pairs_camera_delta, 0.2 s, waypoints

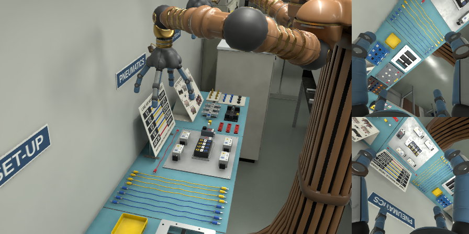R 114 -439 1674, -2 90 44, -26 42 -87, 195, tips 0 -110 179, 109 0 179, 0 109 179, -109 0 179. L -47 -95 1261, -3 90 44, 26 -42 87, 195, tips 0 110 179, 110 0 179, 0 -110 179, -110 0 179. Base. Camera 1071, 2 -90 -44

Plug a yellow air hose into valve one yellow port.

R: position x=-6 y=+1 z=+2 rotation rx=-0.1 ry=+0.1 rz=-0.3 thumb thumb_x=+0 thumb_y=+0 thumb_z=+0 index index_x=+0 index_y=+0 index_z=+0 middle middle_x=+0 middle_y=+0 middle_z=+0 ring ring_x=+0 ring_y=+0 ring_z=+0 | L: position x=-5 y=+2 z=+2 rotation rx=-0.1 ry=+0.1 rz=-0.2 | base forward=+1 left=+0 turn_left=+0.0
